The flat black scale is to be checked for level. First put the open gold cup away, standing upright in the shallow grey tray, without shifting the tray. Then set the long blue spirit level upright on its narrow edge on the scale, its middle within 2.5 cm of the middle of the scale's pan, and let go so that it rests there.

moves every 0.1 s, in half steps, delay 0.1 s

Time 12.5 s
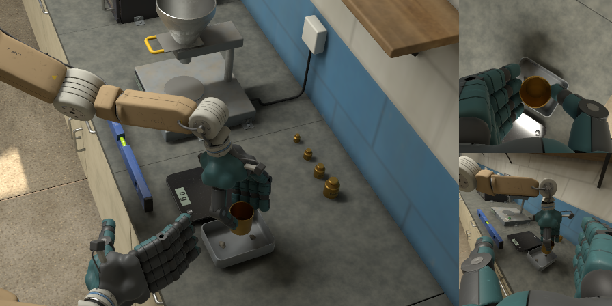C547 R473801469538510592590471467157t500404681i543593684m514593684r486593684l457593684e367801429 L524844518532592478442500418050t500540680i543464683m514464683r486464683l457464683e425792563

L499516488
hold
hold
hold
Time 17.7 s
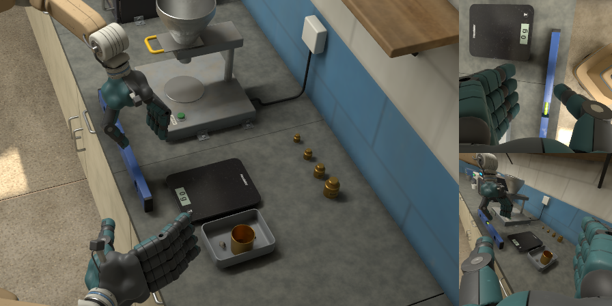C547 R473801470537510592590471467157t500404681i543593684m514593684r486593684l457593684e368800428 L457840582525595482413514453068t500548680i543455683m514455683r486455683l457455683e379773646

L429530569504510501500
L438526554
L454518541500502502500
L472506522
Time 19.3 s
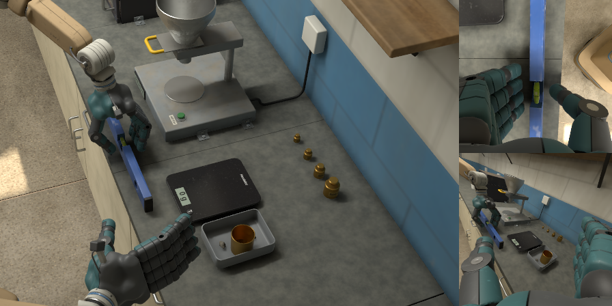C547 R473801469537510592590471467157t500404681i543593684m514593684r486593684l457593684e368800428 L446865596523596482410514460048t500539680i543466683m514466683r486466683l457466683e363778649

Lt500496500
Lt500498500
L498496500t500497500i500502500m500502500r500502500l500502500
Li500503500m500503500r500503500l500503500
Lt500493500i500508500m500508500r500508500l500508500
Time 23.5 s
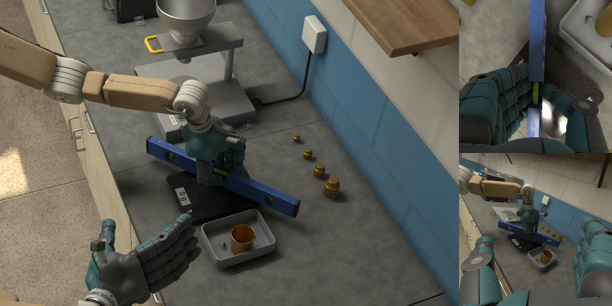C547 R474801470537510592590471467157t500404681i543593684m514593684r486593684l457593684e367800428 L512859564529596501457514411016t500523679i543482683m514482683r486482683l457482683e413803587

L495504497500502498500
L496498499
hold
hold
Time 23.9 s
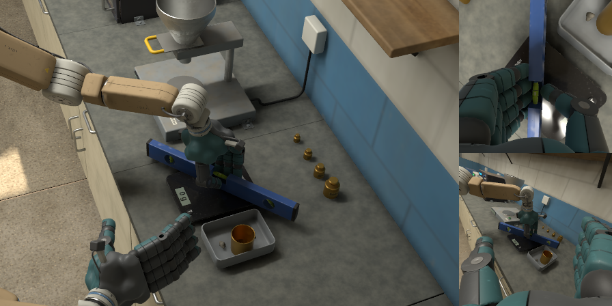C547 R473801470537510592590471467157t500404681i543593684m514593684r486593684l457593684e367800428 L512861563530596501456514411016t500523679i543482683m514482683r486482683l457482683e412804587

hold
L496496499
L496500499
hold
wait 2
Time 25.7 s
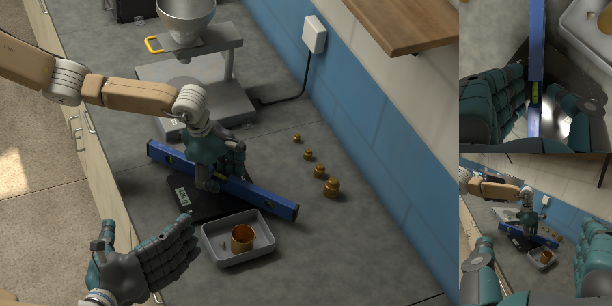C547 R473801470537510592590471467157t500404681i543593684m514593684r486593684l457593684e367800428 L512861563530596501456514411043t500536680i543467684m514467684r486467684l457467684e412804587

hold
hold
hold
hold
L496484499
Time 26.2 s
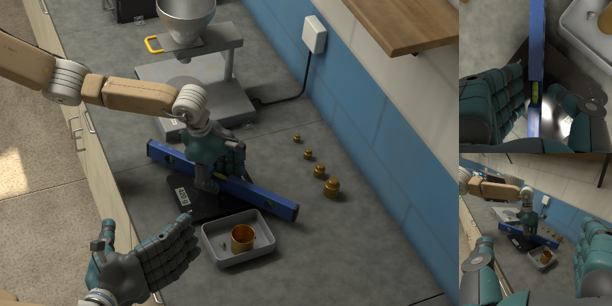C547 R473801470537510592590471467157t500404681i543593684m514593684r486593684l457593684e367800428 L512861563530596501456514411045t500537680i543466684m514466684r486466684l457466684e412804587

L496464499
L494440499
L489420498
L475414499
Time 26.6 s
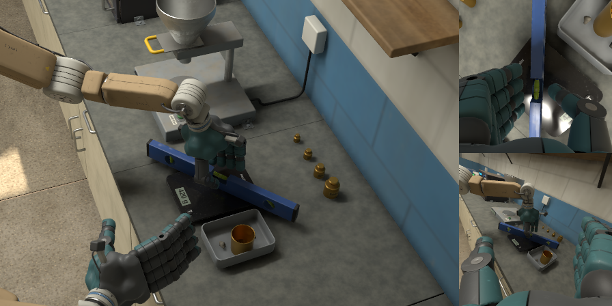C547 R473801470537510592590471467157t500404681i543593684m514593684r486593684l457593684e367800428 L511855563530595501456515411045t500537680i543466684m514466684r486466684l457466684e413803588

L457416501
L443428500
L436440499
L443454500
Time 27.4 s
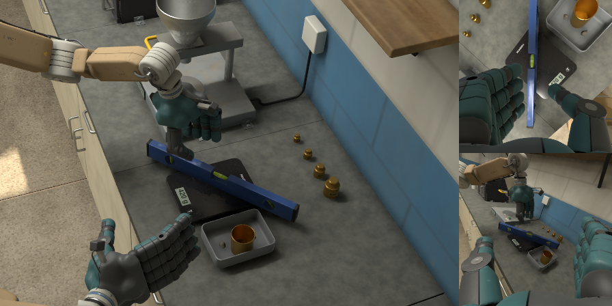C547 R473801470537510592590471467157t500404681i543593684m514593684r486593684l457593684e367800428 L494830564530595501456515411046t500537680i543466684m514466684r486466684l457466684e409800602

L498496498
hold
hold
hold
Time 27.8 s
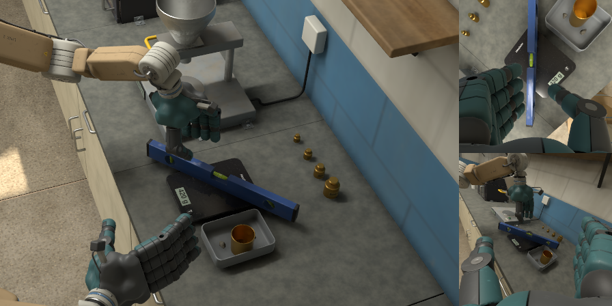C547 R474801470537511592590471467157t500404681i543593684m514593684r486593684l457593684e367800428 L494830563530596501456514411046t500537680i543466684m514466684r486466684l457466684e409800602

hold
hold
hold
hold
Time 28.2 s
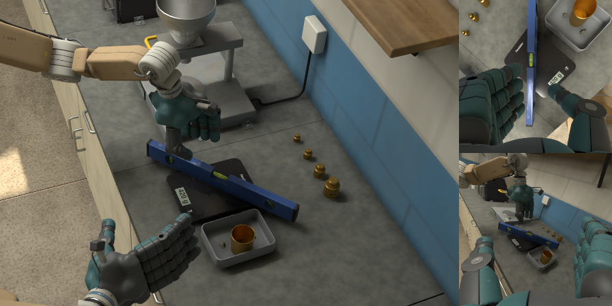C547 R473801470537510592590471467157t500404681i543593684m514593684r486593684l457593684e367800428 L494830564530596501456514411046t500537680i543466684m514466684r486466684l457466684e409800602

hold
hold
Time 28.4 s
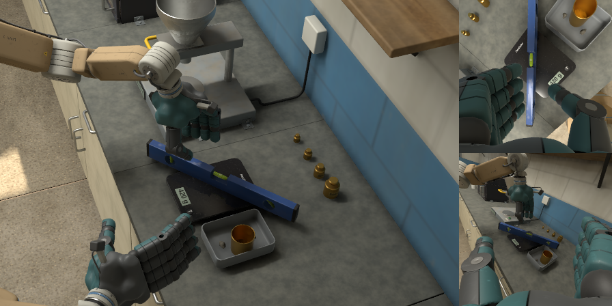C547 R473801470537510592590471467157t500404681i543593684m514593684r486593684l457593684e367800428 L494830563530596501456514411046t500537680i543466684m514466684r486466684l457466684e409800602

hold
hold
hold
hold
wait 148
done
